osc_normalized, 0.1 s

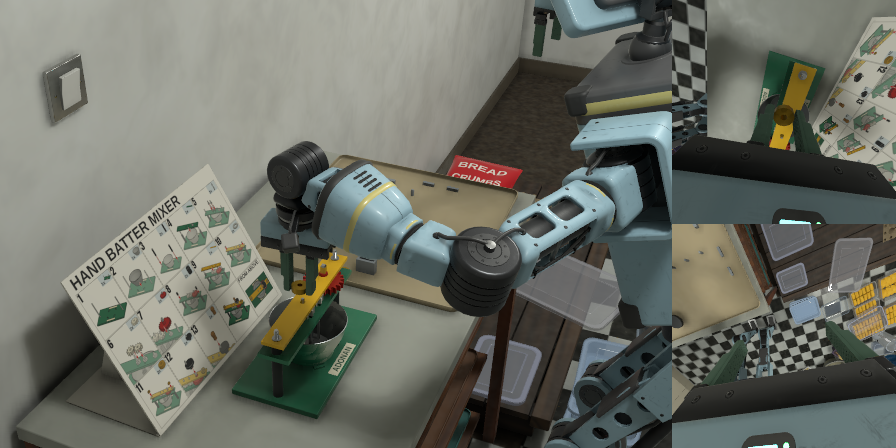R 383 -347 346, 0 0 -100, 0 -100 0, 110. L 452 569 220, 0 1 -100, 98 20 0, 27. Base. Camera -191 1535 1067, 43 -73 -53, -86 -52 1

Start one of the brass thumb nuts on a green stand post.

[0.000, 0.000, 0.000, 0.000, 0.000, 0.000, -1.00, 0.028, 0.088, 0.009, -0.002, 0.005, 0.096, 0.67, 0.000, 0.000, 0.000]
